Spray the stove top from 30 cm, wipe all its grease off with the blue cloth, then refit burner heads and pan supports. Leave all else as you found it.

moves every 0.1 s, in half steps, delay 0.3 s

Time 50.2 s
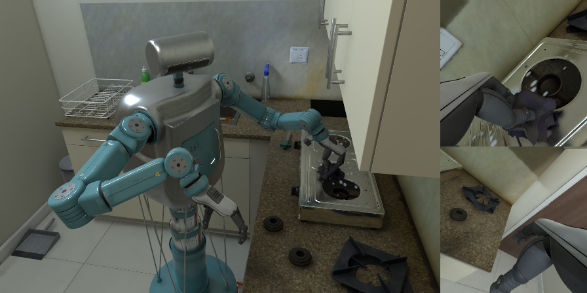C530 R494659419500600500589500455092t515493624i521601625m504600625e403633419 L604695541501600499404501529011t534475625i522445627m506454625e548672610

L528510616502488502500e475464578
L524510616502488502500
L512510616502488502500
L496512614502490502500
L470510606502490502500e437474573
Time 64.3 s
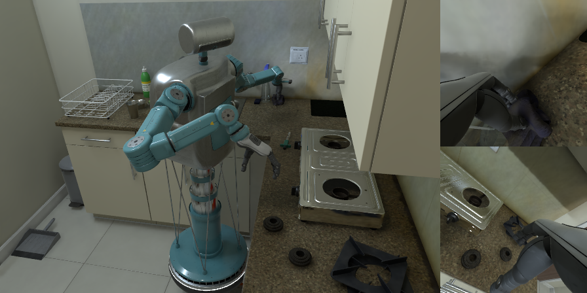C530 R524659487500600500593500464092t515493624i521601625m504600625e434633478 L588715783500600500480500402029t514478626i522434629m503433628e521665718

Li500498499m501497499
Lt500496501i500504502m500503502
Li500506502m500505502
Lt500498500i500505502m499505502
Li500504501m499504501
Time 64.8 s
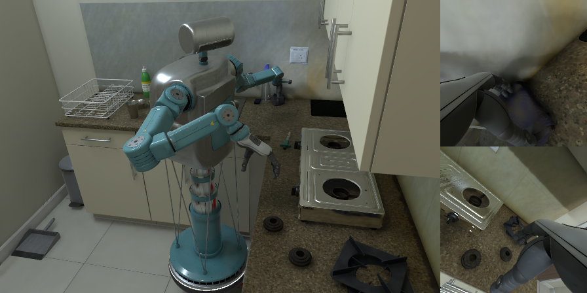C530 R524659487500600500593500464092t515493624i521601625m504600625e434633478 L587715783500600500480500402091t515505624i521399623m505400623e521665718

hold
L500498500i501503500m500502500
L500496500
L500492500
L500490500m501500500
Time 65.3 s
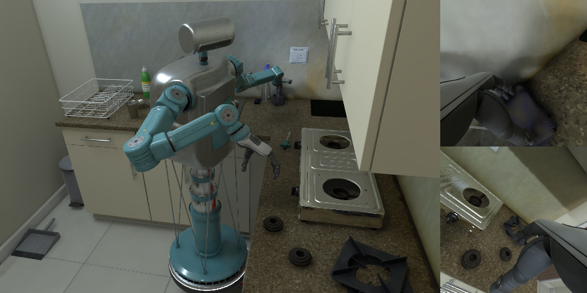C530 R524659487500600500593500464092t515493624i521601625m504600625e434633478 L588715783500600500480500402080t515501624i521406625m504406626e521665718

L500488500i500499500m500499500
L500484500i499498500
L500480500
L500472500e494488510
L500464500
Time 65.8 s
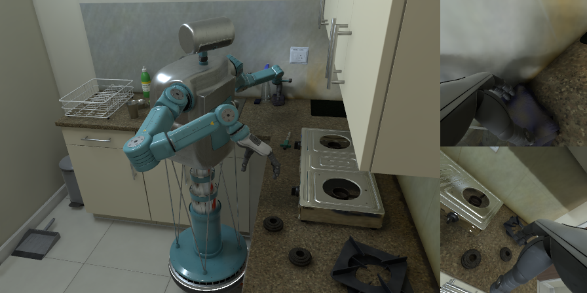C530 R524659487500600500593500464092t515493624i521601625m504600625e434633478 L587714783500600500480500402079t515501624i522408625m504407625e521665719

L502450492500502500500
L502434478500508500500
L503436454500518500500
L505454424498528500500
L507470402498536500500
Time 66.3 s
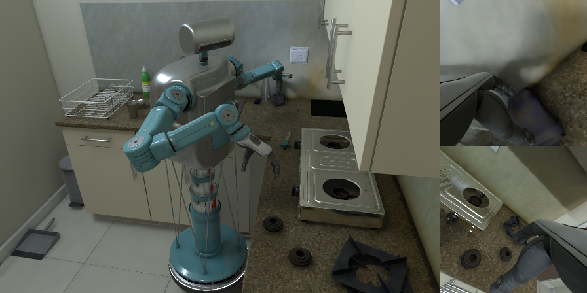C530 R524659487500600500593500464092t515493624i521601625m504600625e434633478 L588705783500600500480500402080t515501624i521406625m504406625e520662721

L506476396500538500500e460514495
L506478394500538500500
L508478394498540502500
L508476394498540502500
L508476396498538500500
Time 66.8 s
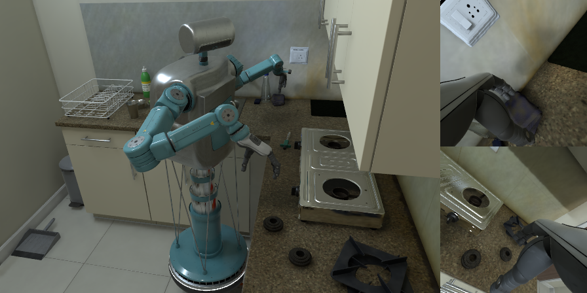C530 R524659487500600500593500464092t515493624i521601625m504600625e434633478 L589693766500600501459501409080t515501624i521406625m504406625e511665720

L508476396498538500500
L508476396498540500500e500496502
L508476394498540502500e504492506
L508476394498540502500
L508476396498538500500
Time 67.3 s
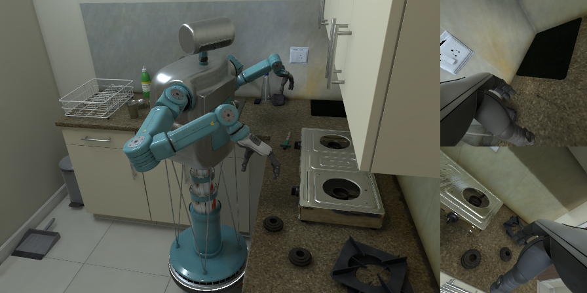C530 R524659487500600500593500464092t515493624i521601625m504600625e434633478 L591686736500600501428501431080t515501624i521406625m504406625e506667719

L508476396498538500500
L508476396498538500500
L508474396498538500500
L508474396498538500500e546476509
L508474396498540500500
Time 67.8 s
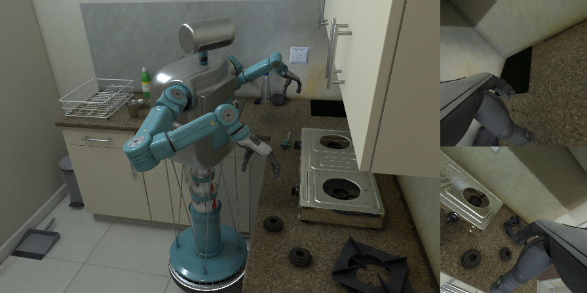C530 R524659487500600500593500464092t515493624i521601625m504600625e434633478 L594680708500600501408500460080t515501624i521406625m504406625e510665720

L508476396498540500500
L506476396498538500500
L506474396500538500500
L509474398500538500500
L508474396498538500500
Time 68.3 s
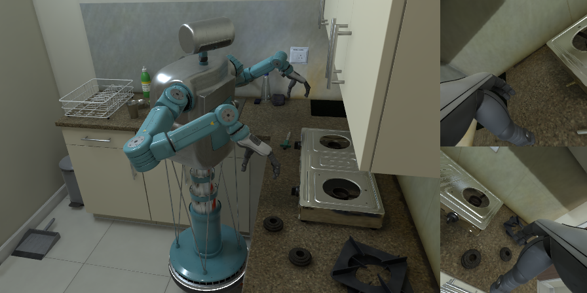C530 R524659487500600500593500464092t515493624i521601625m504600625e434633478 L596673681500600500400500495080t515501624i521406625m504406625e523659722

L508474396498540500500e572404493
L508474396498540500500e570382487
L508474396498538500500
L508474396498538500500
L510474396496538500500e551358443
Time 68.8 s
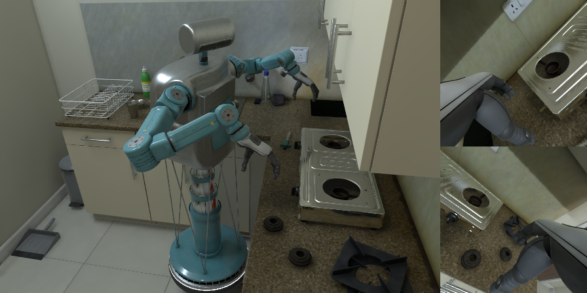C530 R524659487500600500593500464092t515493624i521601625m504600625e434633478 L598667656500600501403500526080t515501624i521406625m504406625e542640722

L509480418496530500500e537408447
L503490456e520464472
hold
hold
hold
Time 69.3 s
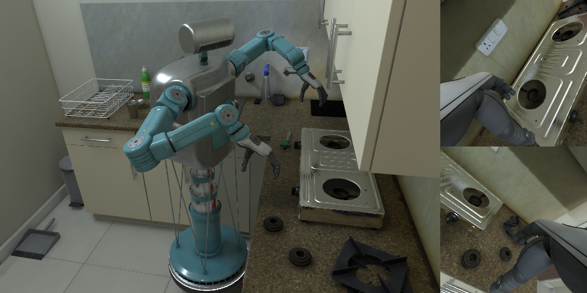C530 R524660487500600500593500464092t515493624i521601625m504600625e434633478 L600660628500600501419499559080t515501624i521406625m504406625e557605711

hold
hold
B501497502
B502488508
B504476517
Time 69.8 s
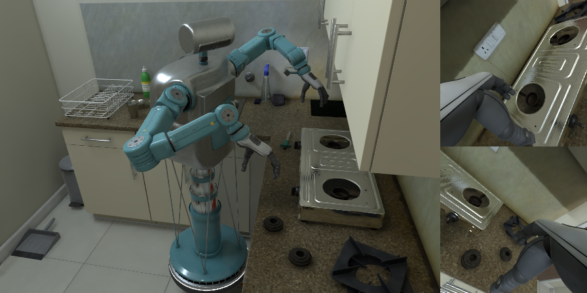C530 R524659487500600500593500464092t515493624i521601625m504600625e434633478 L601660626500600500420500560080t515501624i521406625m504406625e557605710

B507464526
B509453533
B510445538
B512441542
B513439544
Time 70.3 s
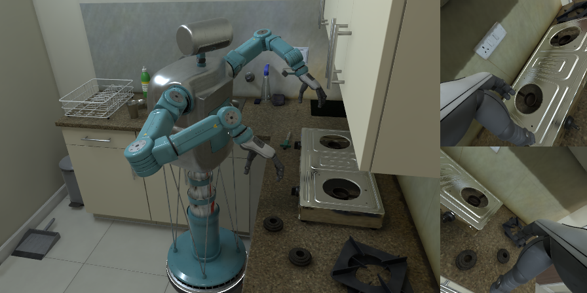C530 R526659483500600500594500467092t515493624i521601625m504600625e437633468 L598660625500600500418500557080t515501624i521406625m504406625e550605705

L502500500 B513439544
B512442542
B510448538
B508456532
L502502502500502500500 B506466525
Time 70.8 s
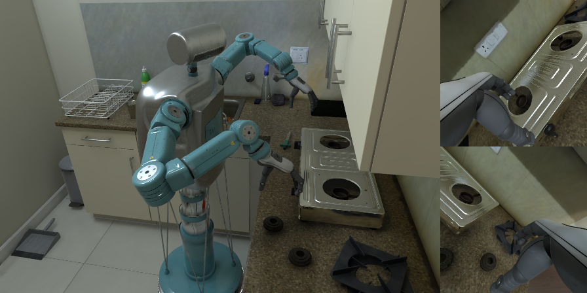C530 R536659462500600500598500482092t515493624i521601625m504600625e451633433 L585660614500600500410500544080t515501624i521406625m504406625e525605686

B504478516
L500500504 B502490507
hold
hold
hold
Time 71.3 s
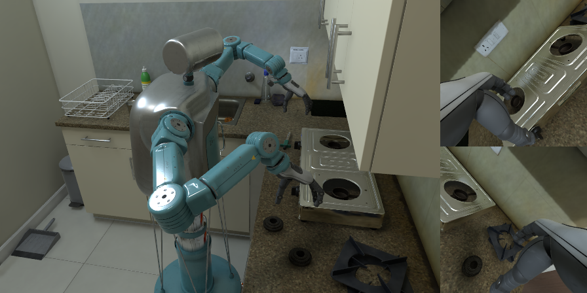C530 R547660447500600500600500495092t515493624i521601625m504600625e464633411 L577660603500600500406500533080t515501624i521406625m504406625e510605670

hold
hold
hold
hold
R504524502500496500500t500499500i500501500m500501500 L480528506490510496500t500504500i500496500m500495500
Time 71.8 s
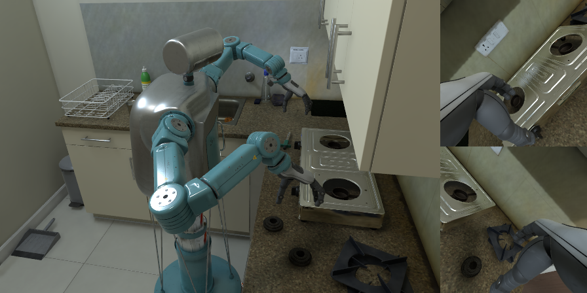C530 R548659447500600500600500495092t515493624i521601625m504600625e464633411 L577660604500600500405500533080t515501624i521406625m504406625e509605670

R508548504500492500500 L458558511480520490500t500507500i500494500m500493500
R510560508500490500500 L450580503476524486500i500494500m500494500
R510558510500490500500 L454584487476524486500
R510560506500490500500 L458588467478522488500
R510560504500490500500 L461584453480520488500
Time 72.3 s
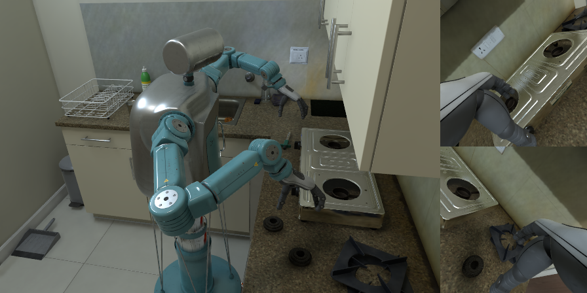C530 R549666448500600500600500499094t515492624i521602625m504601625e464634411 L571667604504599490409508541091t515506624i521401625m504401625e503617675

R510560506500490500500 L463576439484520488500
R510560508500490500500 L465564429486522490500e506548486
R512560506500492500500 L469550416492522492500e512586472
R510558506500492500500 L473538406496522494500e519606456
R510558506500490500500 L475526400500524498500e533602442
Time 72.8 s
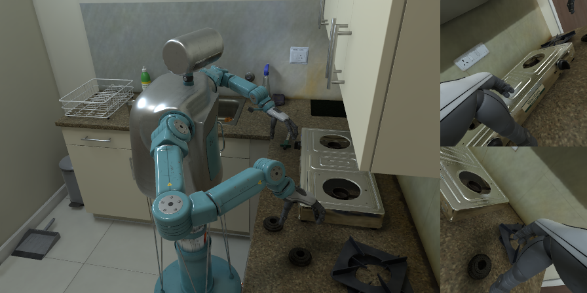C530 R551682450500600500600500508094t515492624i521602625m504601625e464639411 L561689592512595472421526555094t515508624i521399625m504399625e491640676

R510558504500492500500 L478518396502526500500
R506558504500494500500 L480512394504526500500
R504554502500496498500 L480508394506524500500
R502552502 L480504394508524500500
R502548502500498500500 L480502396510524500500
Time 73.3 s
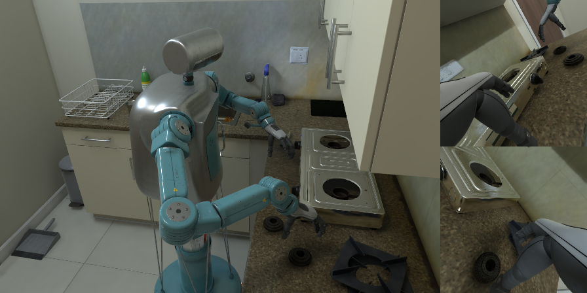C530 R554695451499600500599501515094t515492624i521602625m504601625e466645413 L555696569509594468433530568094t515508624i521399625m504399625e498665664

R502530500 L480502396510522500500
L480502394510522500500
L480502394512522500500
L478504394514522500500
R500500500 L476504394514520500500
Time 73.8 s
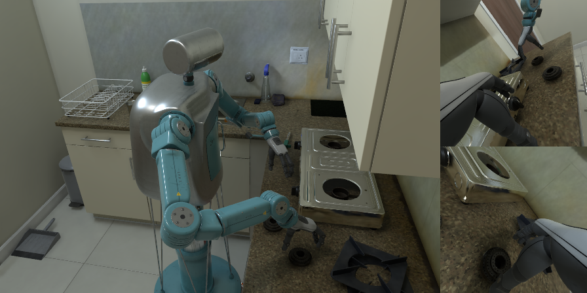C530 R555708451500600500598500517094t515492624i521602625m504601625e466650415 L550698539503597475452523584094t515508624i521399625m504399625e513680639

L474504394514520498500
L472502396514520498500e536478389
L470502396516520498500e530470390
L468500396516518498500
L467504402516516498500e514460396
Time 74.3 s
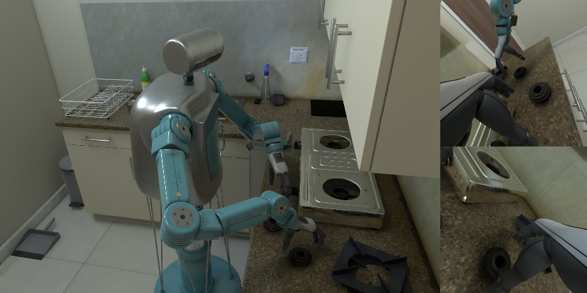C530 R555708451500600500598500517094t515492624i521602625m504601625e466650415 L544699511500599488469512595094t515508624i521399625m504399625e526682609

L477532440510510498500e517468446
L492558480e508490496
L502548502
hold
L500504500
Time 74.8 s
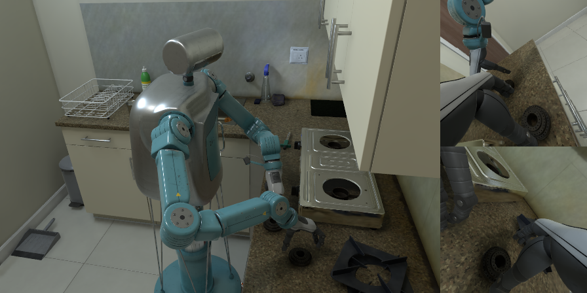C530 R554708451500600500598500517094t515492624i521602625m504601625e466650415 L537704490500600501482499598094t515508624i521399625m504399625e532673583

hold
hold
hold
R500518500t500502500i500497500m500497500 L502518502t500497500i500503500m500502500
R500538500t500505500i500495500m500495500 L502538502500502500500t500495500i500505500m500505500
